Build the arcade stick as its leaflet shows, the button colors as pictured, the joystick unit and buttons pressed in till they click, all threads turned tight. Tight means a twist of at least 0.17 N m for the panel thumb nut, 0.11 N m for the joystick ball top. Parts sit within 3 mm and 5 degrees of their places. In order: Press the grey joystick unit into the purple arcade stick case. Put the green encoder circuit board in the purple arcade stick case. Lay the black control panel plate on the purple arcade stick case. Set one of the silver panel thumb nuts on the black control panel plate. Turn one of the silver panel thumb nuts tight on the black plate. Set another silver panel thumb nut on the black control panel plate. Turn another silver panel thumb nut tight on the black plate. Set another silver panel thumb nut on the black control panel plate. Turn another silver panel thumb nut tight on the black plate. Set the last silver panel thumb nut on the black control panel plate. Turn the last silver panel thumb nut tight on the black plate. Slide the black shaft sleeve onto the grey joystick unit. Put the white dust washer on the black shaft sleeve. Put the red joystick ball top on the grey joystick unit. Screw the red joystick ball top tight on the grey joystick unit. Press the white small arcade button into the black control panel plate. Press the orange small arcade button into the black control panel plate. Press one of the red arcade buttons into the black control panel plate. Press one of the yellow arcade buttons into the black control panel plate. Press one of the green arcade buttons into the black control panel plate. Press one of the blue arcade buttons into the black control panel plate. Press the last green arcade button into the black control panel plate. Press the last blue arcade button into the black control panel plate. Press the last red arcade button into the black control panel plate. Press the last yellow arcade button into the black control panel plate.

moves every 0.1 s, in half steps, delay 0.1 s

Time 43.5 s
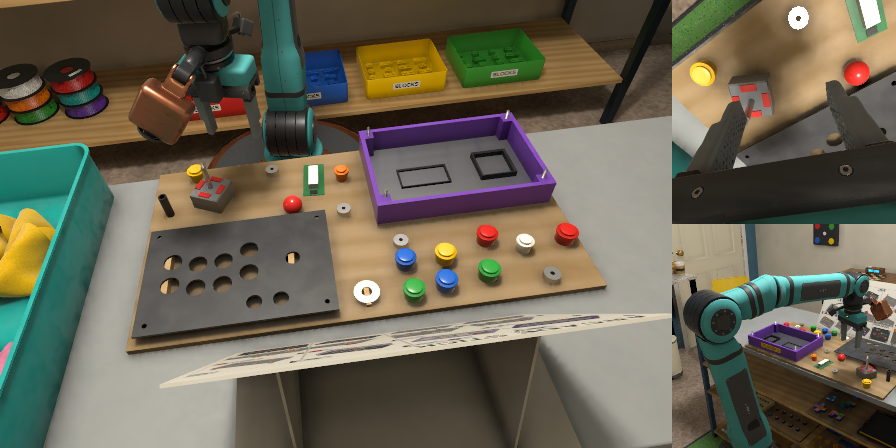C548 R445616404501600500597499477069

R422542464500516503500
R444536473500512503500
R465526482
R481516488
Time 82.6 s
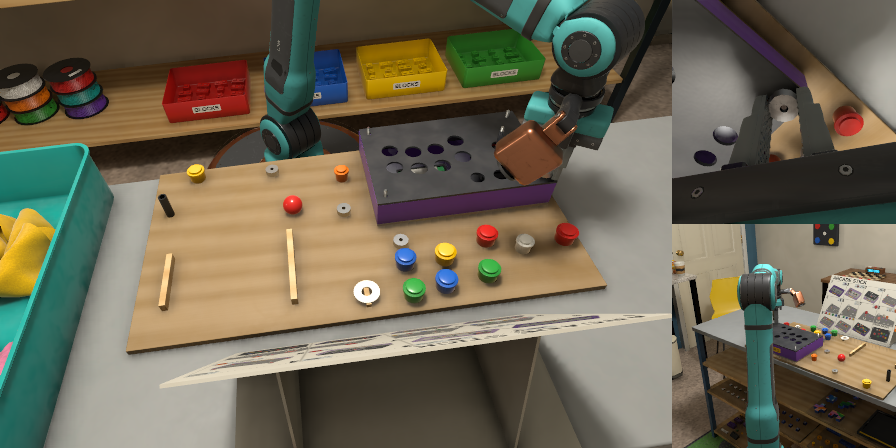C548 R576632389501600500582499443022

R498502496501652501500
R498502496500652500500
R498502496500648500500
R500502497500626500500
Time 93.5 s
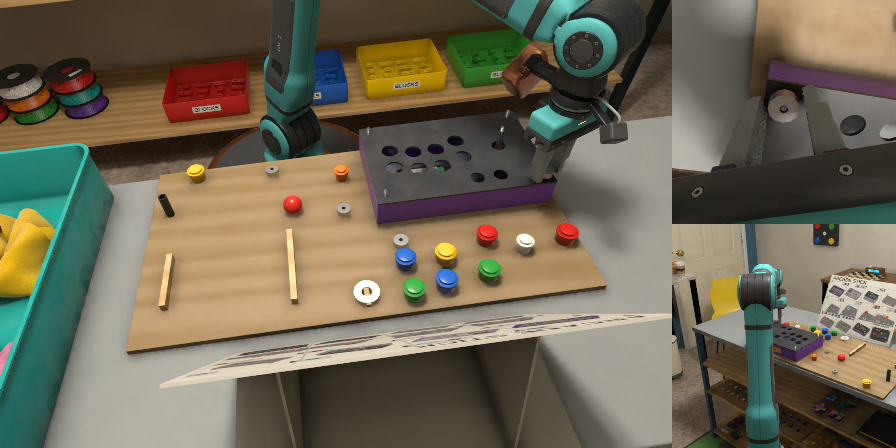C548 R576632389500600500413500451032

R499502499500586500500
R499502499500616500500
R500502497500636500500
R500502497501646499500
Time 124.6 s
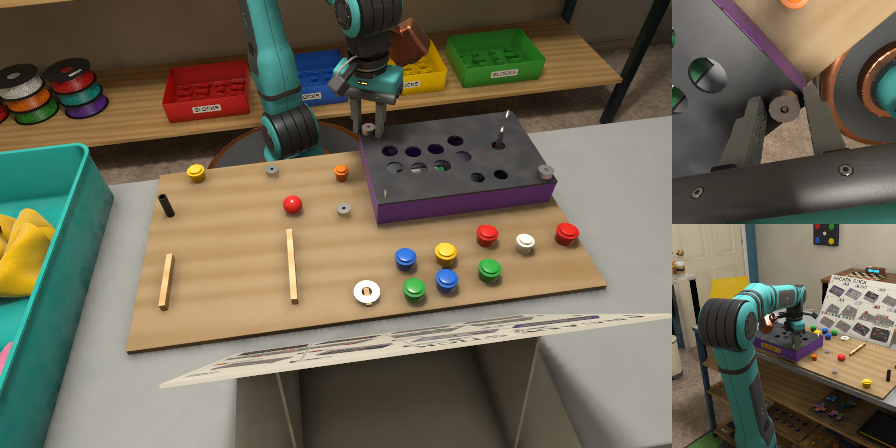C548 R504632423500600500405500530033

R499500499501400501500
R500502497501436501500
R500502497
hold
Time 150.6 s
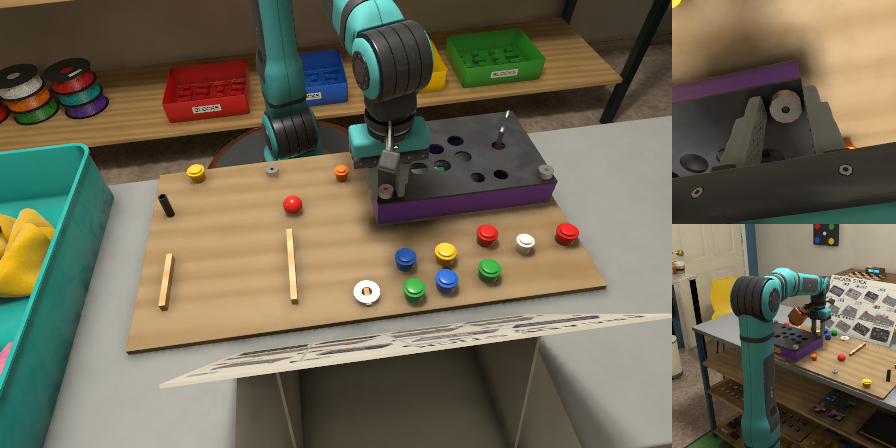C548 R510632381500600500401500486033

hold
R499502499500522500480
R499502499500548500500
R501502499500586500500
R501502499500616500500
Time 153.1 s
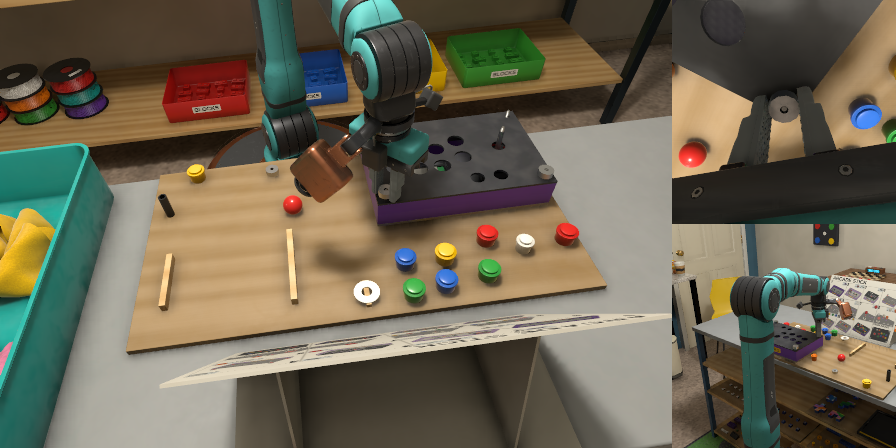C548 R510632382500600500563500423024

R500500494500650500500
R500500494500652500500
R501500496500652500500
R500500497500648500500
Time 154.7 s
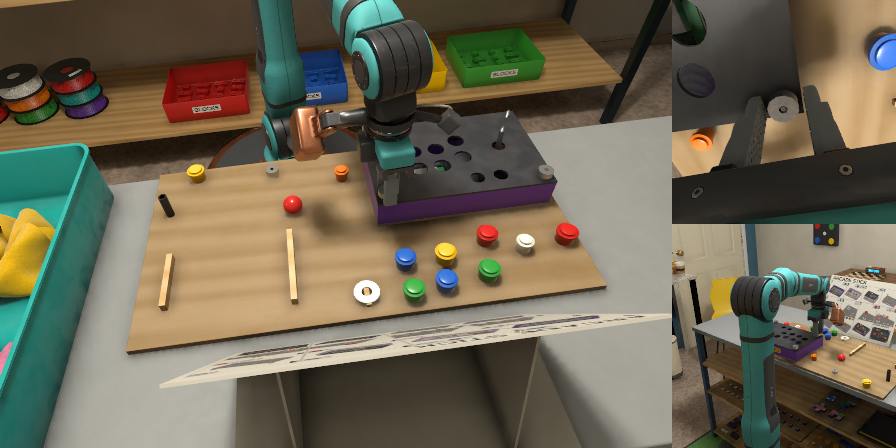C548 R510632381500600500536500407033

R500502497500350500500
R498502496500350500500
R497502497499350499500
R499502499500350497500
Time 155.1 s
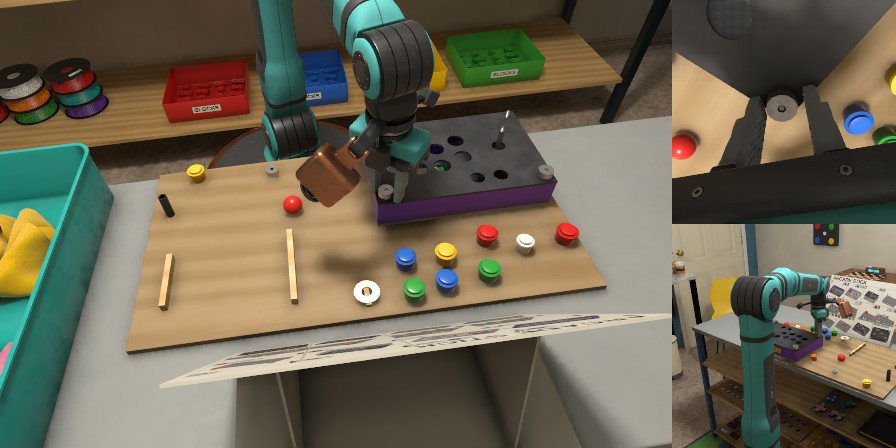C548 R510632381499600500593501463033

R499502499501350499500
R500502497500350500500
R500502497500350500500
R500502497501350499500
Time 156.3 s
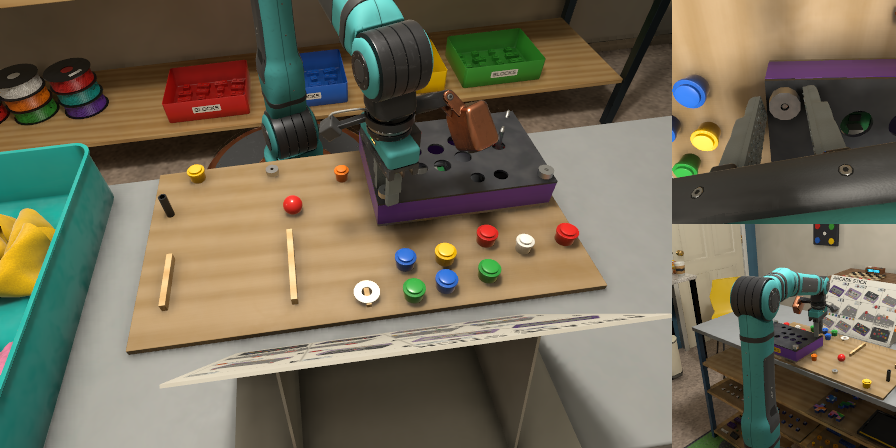C548 R510632381500600500449500586033

R500502497500350500500
R499502499501354501500
R499502499501374501500
R500502497501400501500
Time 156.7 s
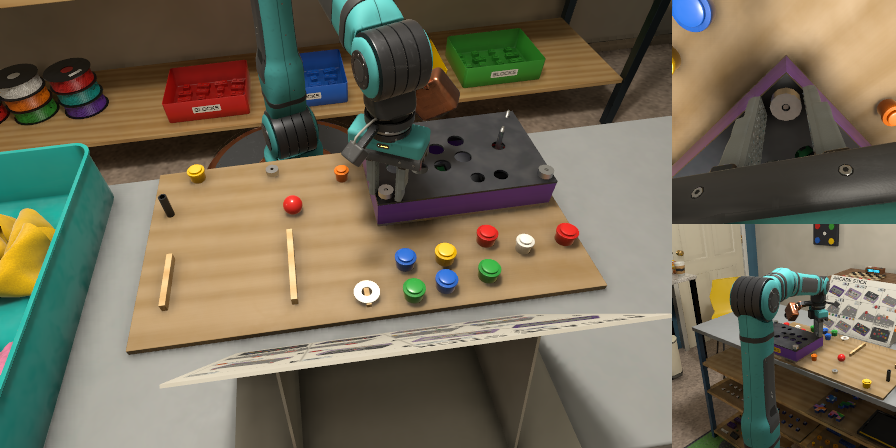C548 R510632381500600499403500523033

R500502497501436501500
hold
hold
R498502496500496500500
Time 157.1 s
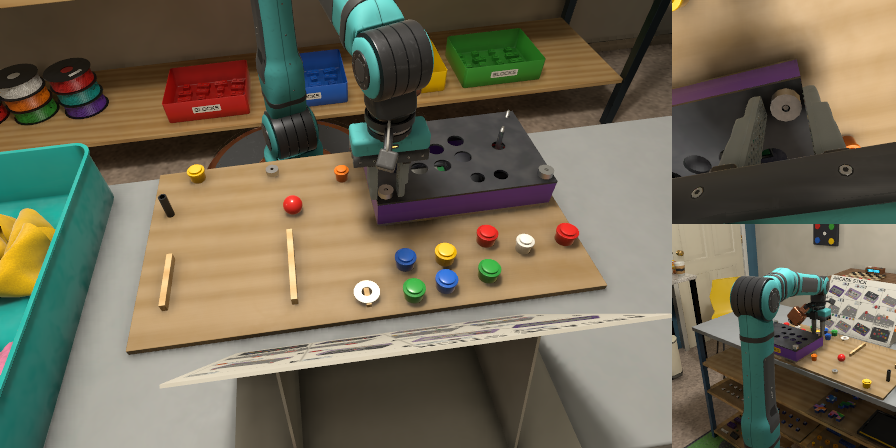C548 R510632381500600500401500487033

hold
hold
R499502499
hold
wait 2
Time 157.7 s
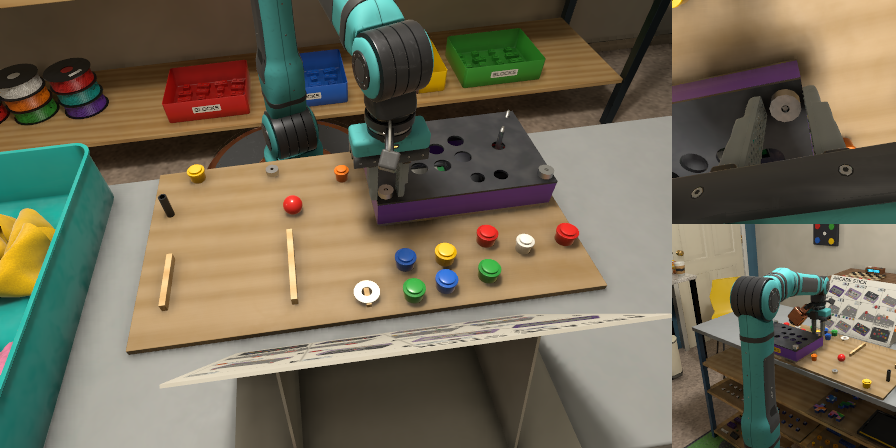C548 R510632382500600500401500486033

R499502499
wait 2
R499502499501522499480
R500502497501548499500
R500502497500586500500
R500502497500616500500
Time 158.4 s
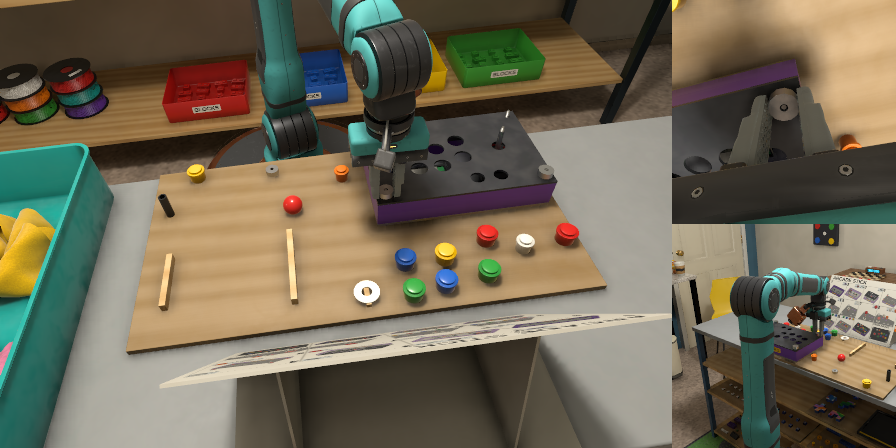C548 R509632382500600500400500495023

R500502497500636500500
R500502497500646500500
R500502497500650500500
R500502497499650499500
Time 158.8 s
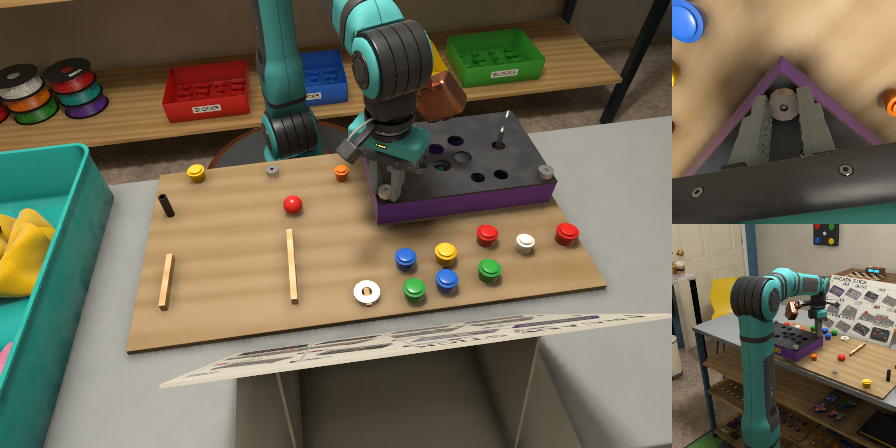C548 R509632382499600500426499567023

R500502497499650499500
R500502497499650499500
R500502497499650499500
R500502497499650501500
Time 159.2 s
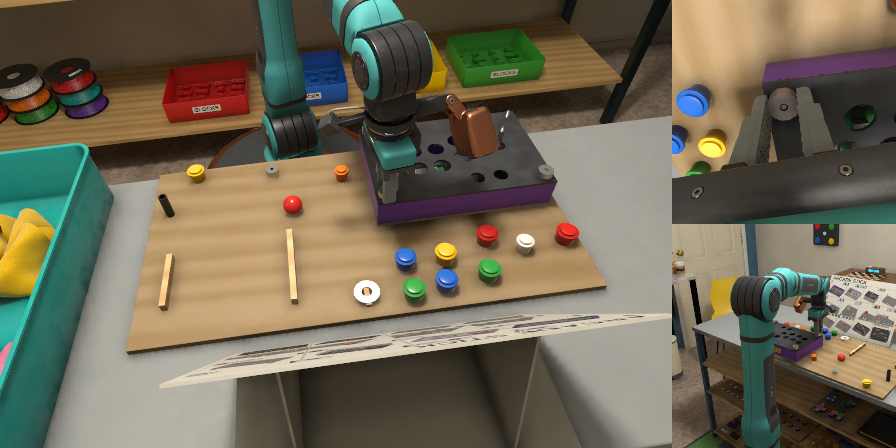C548 R509632382500600501499499600022

R500502497499650501500
R500502497499650501500
R500502497499650501500
R499502499499650501500
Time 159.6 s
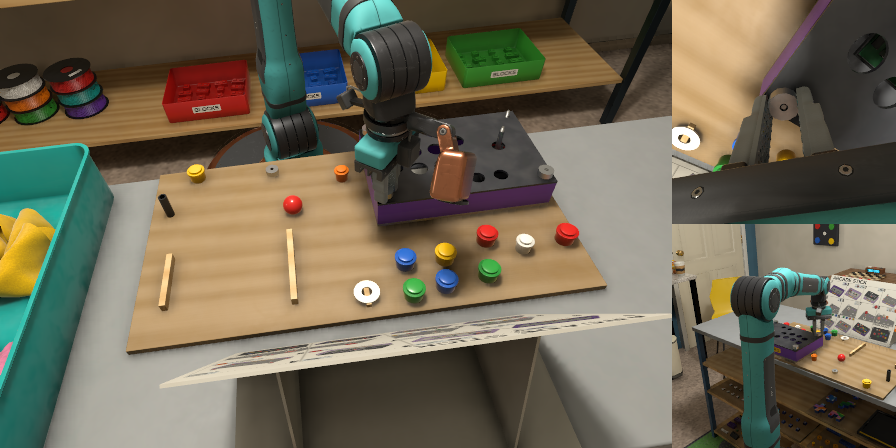C548 R509632381500600500572499569022

R499502499499650501500
R500502500499650501500
R501502499501650501500
R501502499501650501500
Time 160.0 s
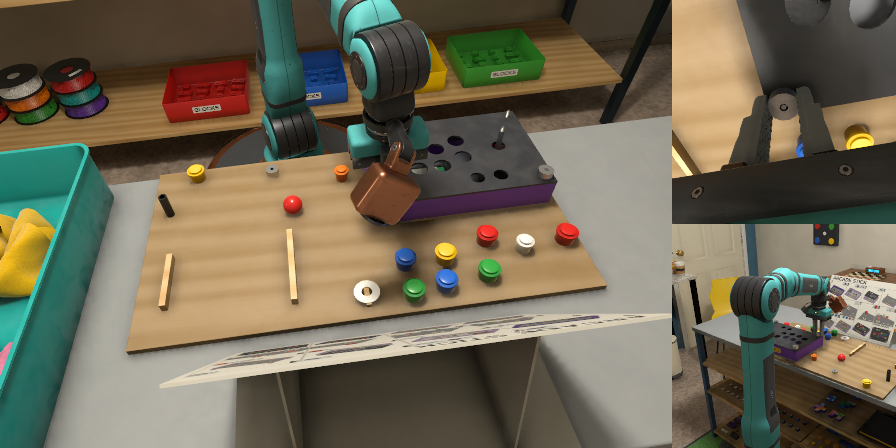C548 R509632381500600500600500494022

R501502499501650501500
R501502499500650500500
R501502499500652500500
R501502499500652500500
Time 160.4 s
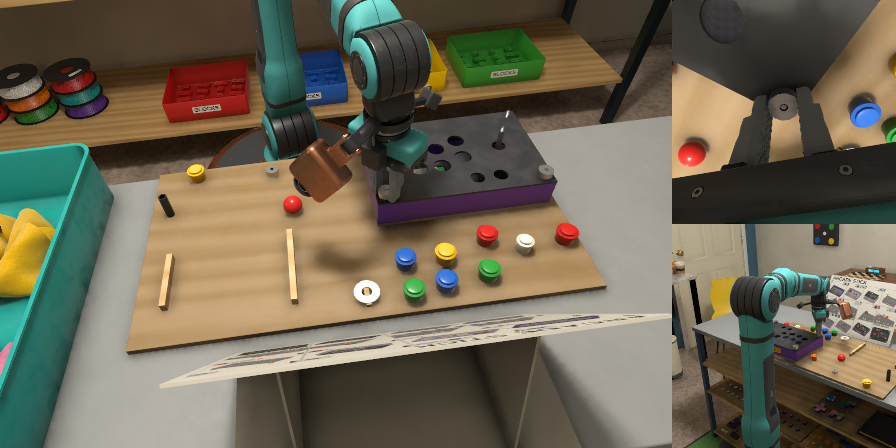C548 R509632381500600499563500423022

R501502499501650499500
R501502499501650499500
R501500499501650499500
R501500499501646499500
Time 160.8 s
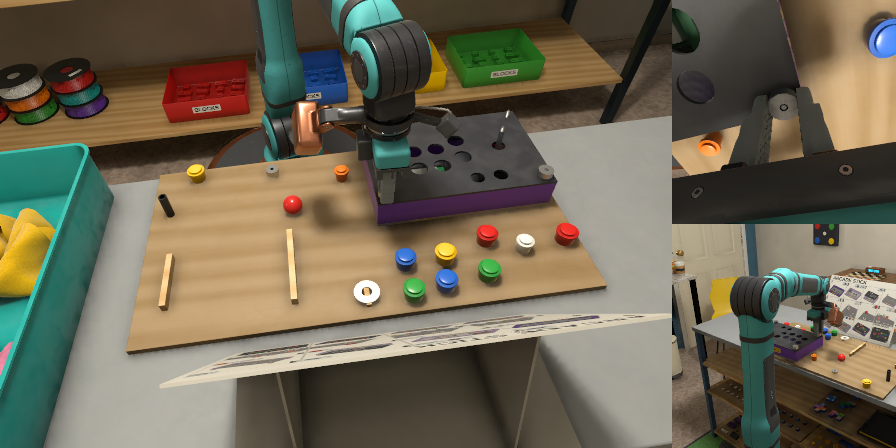C548 R509632382500600500486499401022

R501500499501626499500
R501500499500596500500
R501500499500542500500
R503500497500486500510
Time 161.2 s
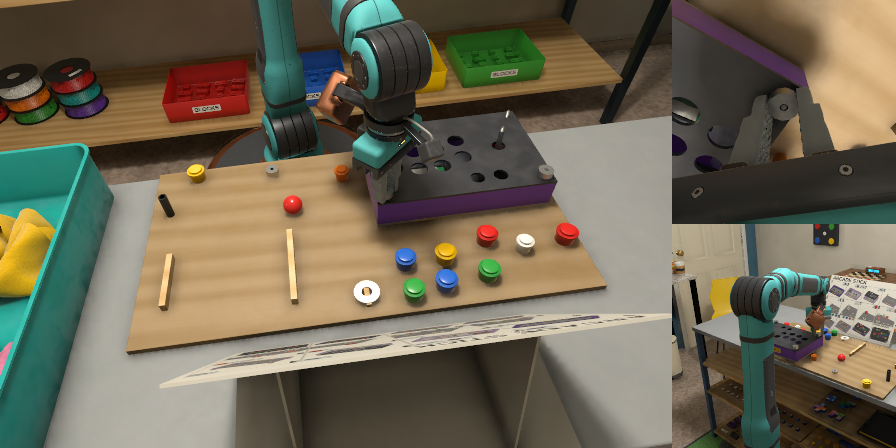C548 R509632382500600500428500430022

R503500497500430500500
R500502497501392499500
R497502497501368499500
R497502497500358500500
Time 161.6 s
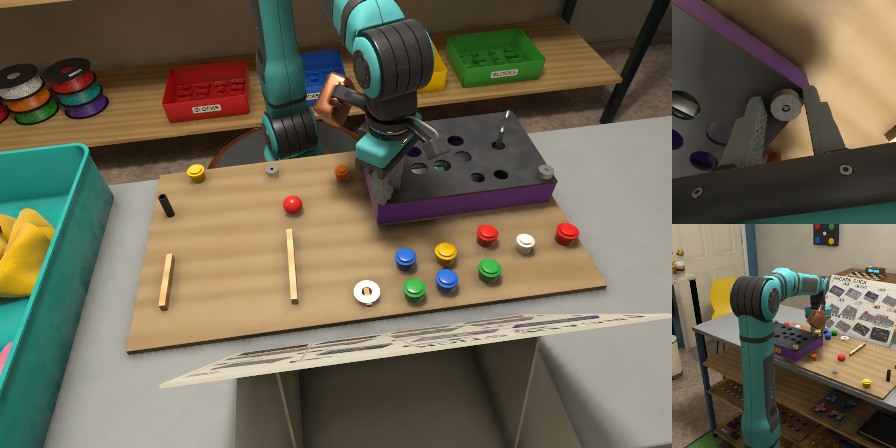C548 R510632382500600500457500410032

R500502497500354500500
R500502497500354500500
R500502497500354500500
R499502499500354500500
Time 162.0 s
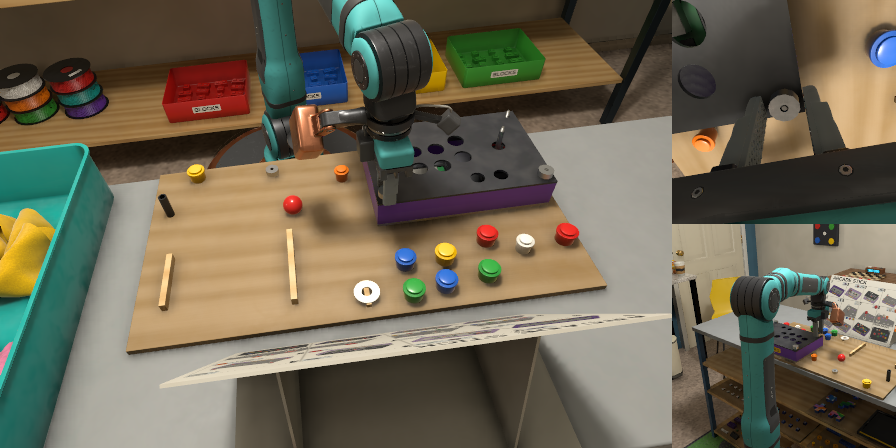C548 R510632382500600500534500406032

R499502499499354499500
R499502499499354499500
R500502497499354499500
R500502497500354500500
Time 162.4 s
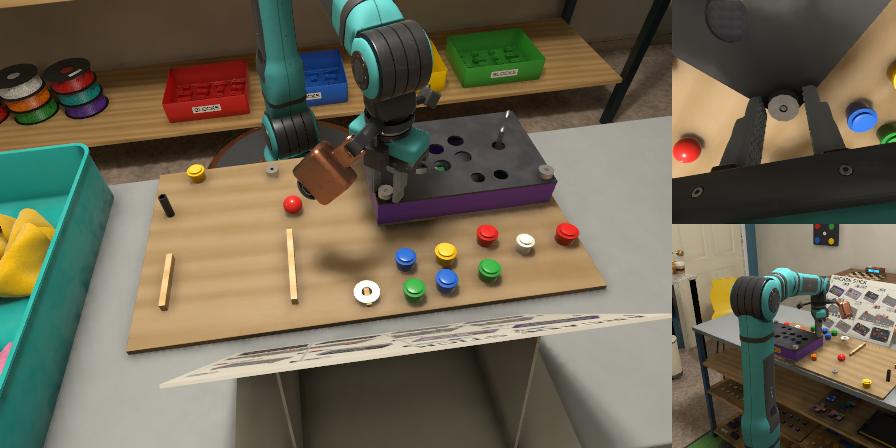C548 R510632382500600500591500459032

R500502497500354500500
R497502497500354500500
R497502497501354499500
R497502497501354499500
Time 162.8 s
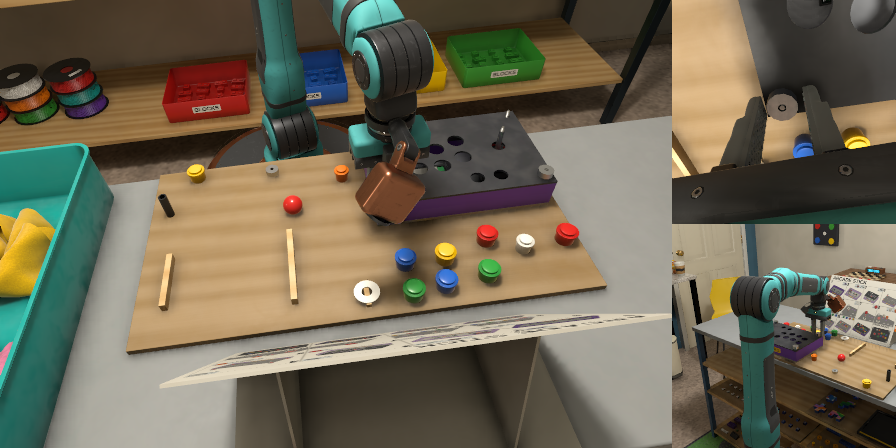C548 R510632382500600500593500537032

R500502497501354499500
R500502497501354499500
R500502497501354499500
R500502497500356500500
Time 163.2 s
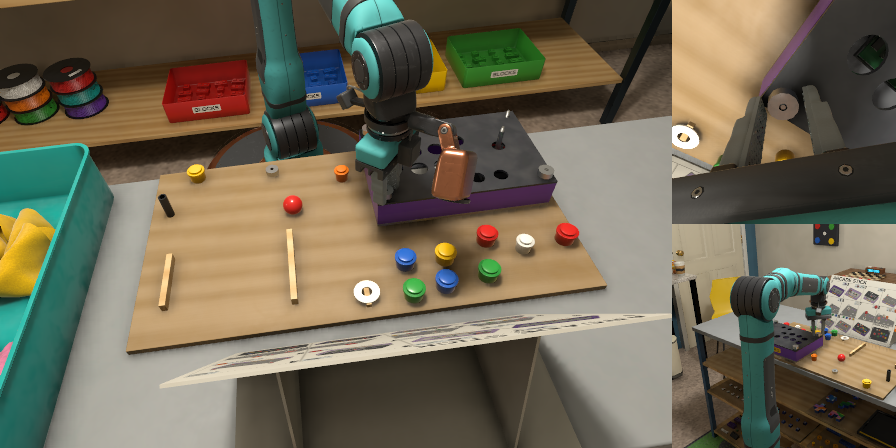C548 R510632382500600500538500592032

R500502497500376500500
R499502499500402500500
R499502499501438499500
hold
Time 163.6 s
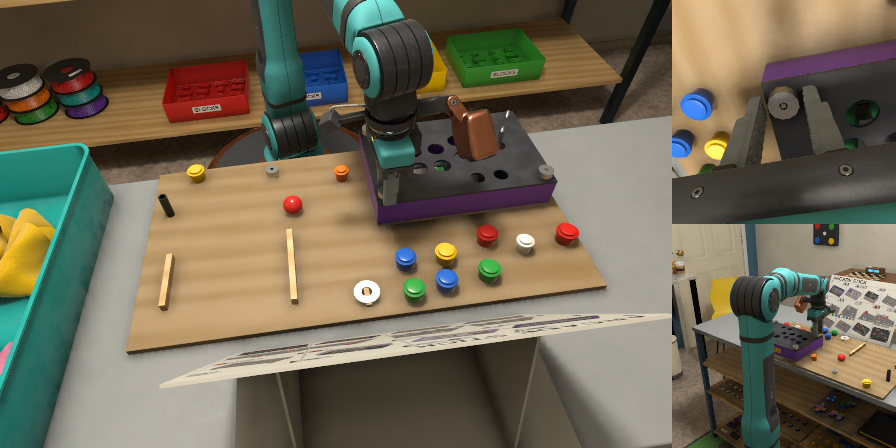C548 R510632382500600499473500596032

hold
hold
R498502496500498500500
hold
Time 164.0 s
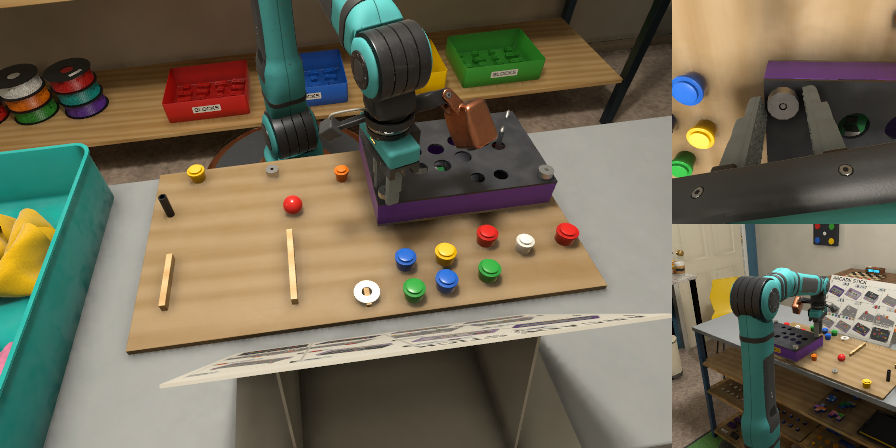C548 R509632382500600500464500593032

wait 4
R500502497500522500481
R500502497500548500500
R500502497500586500500
R500502497500616500500
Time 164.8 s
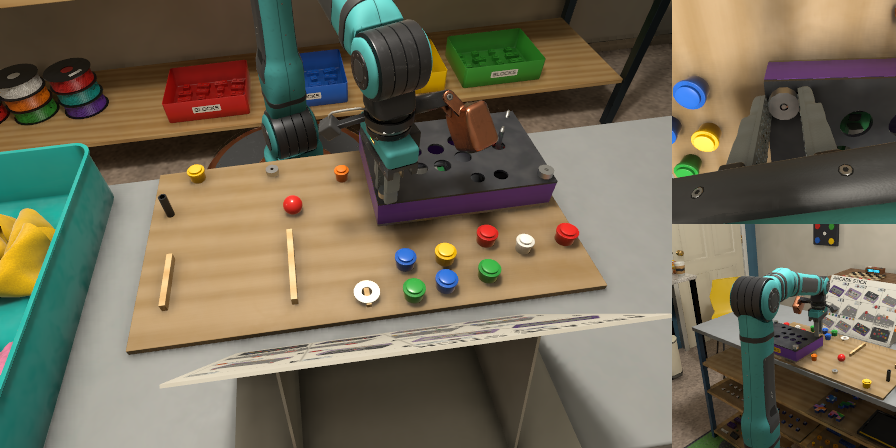C548 R509632382500600500478500598024

R500502497500636500500
R500502497500644500500
R500502497500648500500
R500502497500648500500
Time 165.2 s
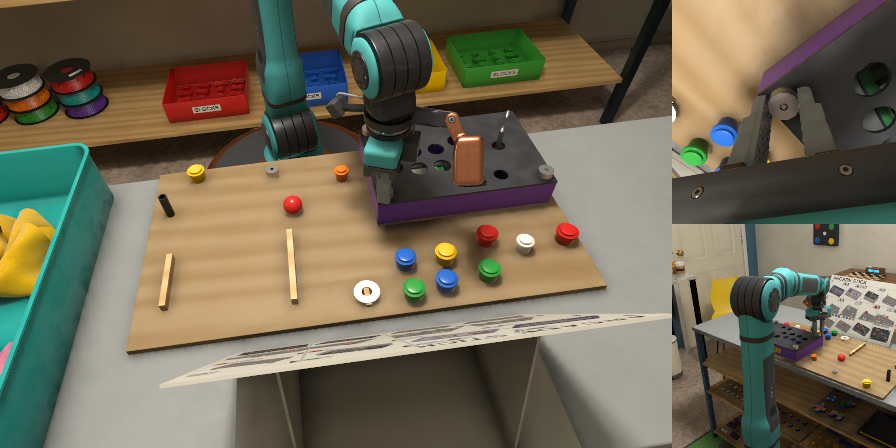C548 R509632382500600500548500588024

R499502499500648500500
R499502499500648500500
R500502500500648500500
R501502499500650500500
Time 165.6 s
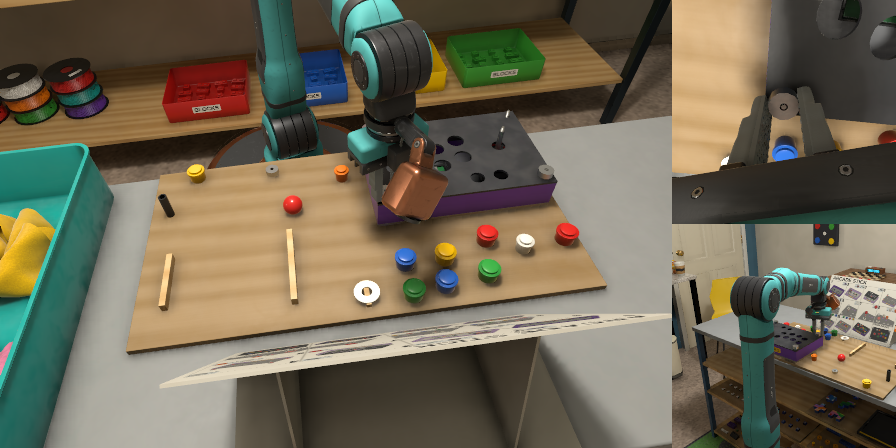C548 R509632381500600500597500525024

R501502499500650500500
R501502499500650500500
R500502497500648500500
R500502497500648500500
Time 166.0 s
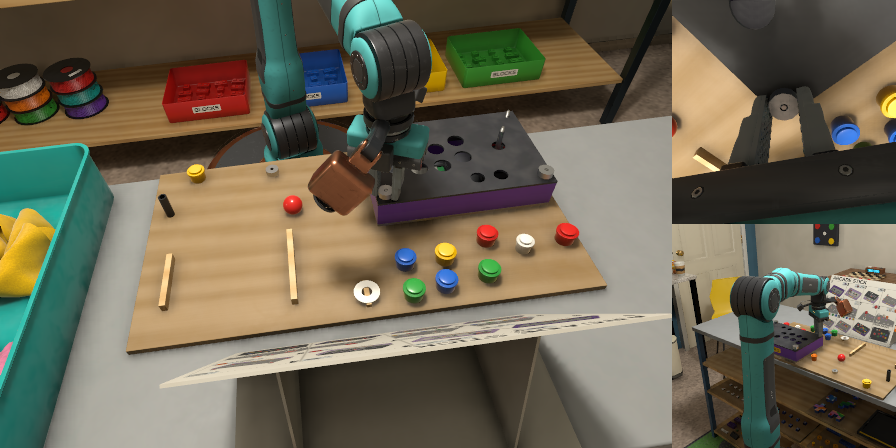C548 R509632382500600499585500447023

R500502497501650499500
R500502497501648499500
R500502497501630499500
R500502497501602501500
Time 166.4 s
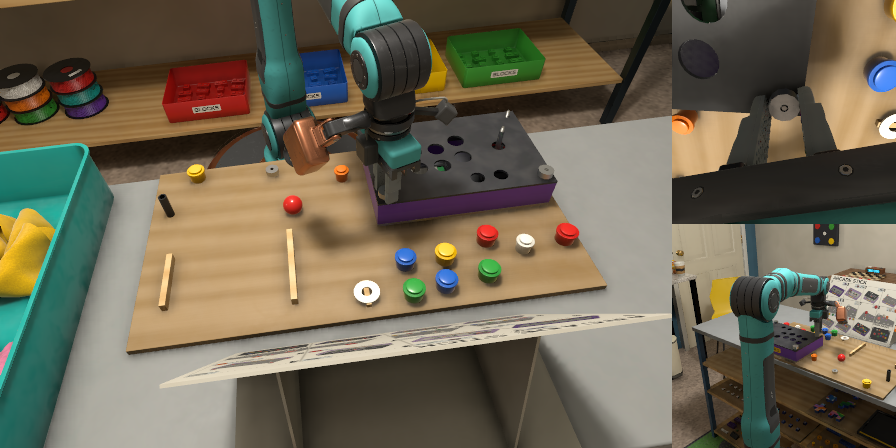C548 R510632382500600499531499405025

R500502497501566501500
hold
R499502499
hold
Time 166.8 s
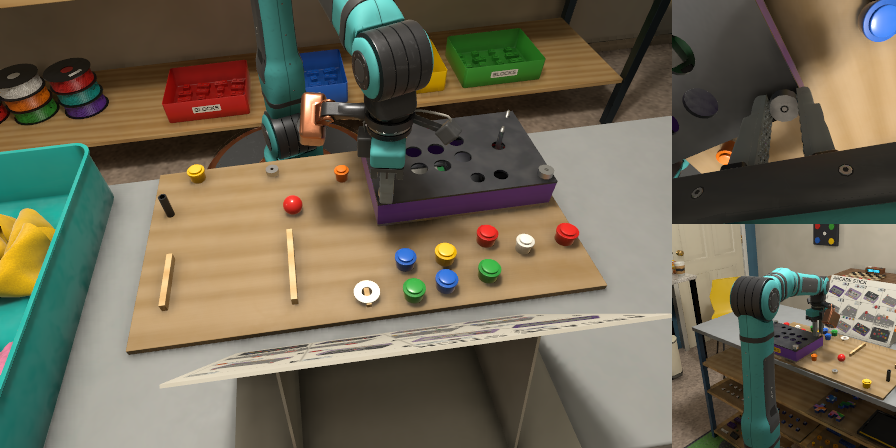C548 R510632382500600500486500401023

hold
hold
R499502499500524500500
R499502499500550500500
R499502499500580500500
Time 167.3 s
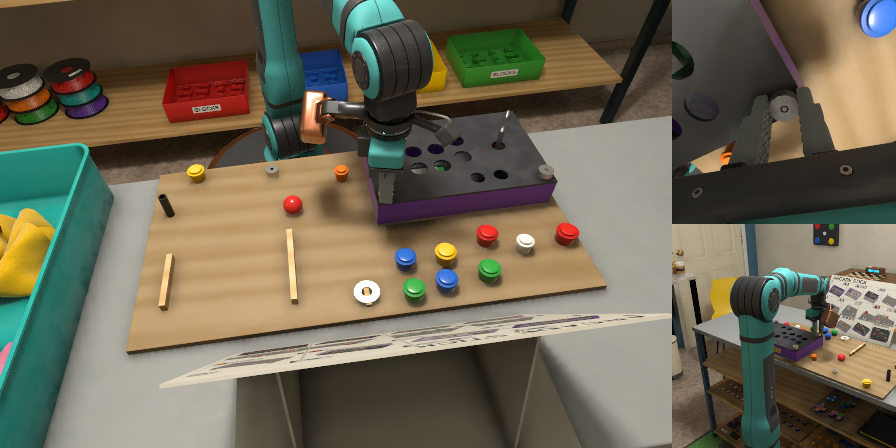C548 R510632381500600500480500402023

R499502499501598499500
R499502499501600499500
R499502499501588499500
R499502499501558499500
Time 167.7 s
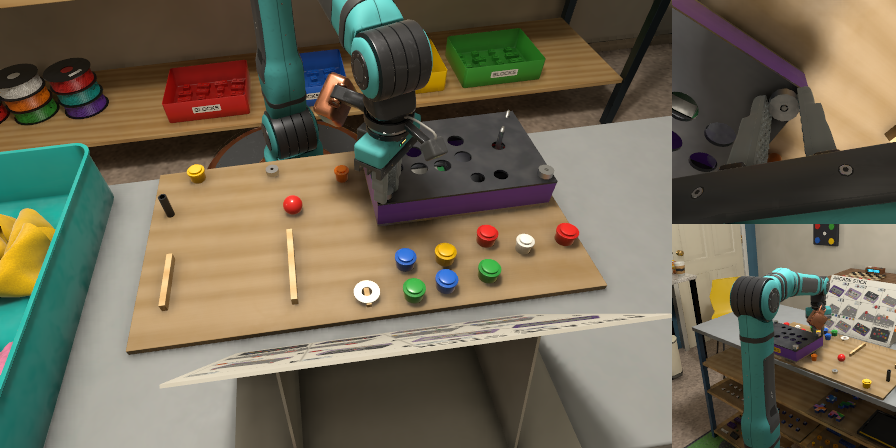C548 R509632381500600499431499427024

R499502499500532500500
hold
hold
hold
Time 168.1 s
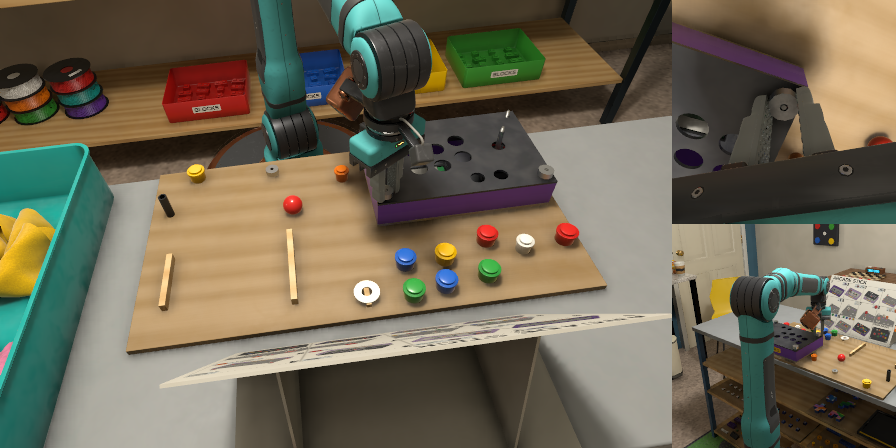C548 R509632382500600499423499437022

hold
R500502497501502499512
hold
R500502497
